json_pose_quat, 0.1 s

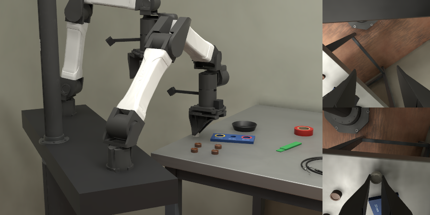R 411 -25 21, 0 -2 -100, 84 54 -1, 21. L 256 111 187, 0 6 -100, -4 100 6, 75. Camera -339 -1542 502, 37 90 -23, 92 -38 -1
{"right": {"position": [0.411, -0.025, 0.021], "rotation": [0.006, 0.479, 0.878, -0.010], "gripper": 0.021}, "left": {"position": [0.256, 0.111, 0.187], "rotation": [0.001, -0.019, 0.999, 0.030], "gripper": 0.075}}

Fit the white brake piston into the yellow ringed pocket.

{"right": {"position": [0.420, -0.030, 0.041], "rotation": [0.027, 0.483, 0.875, -0.024], "gripper": 0.018}}
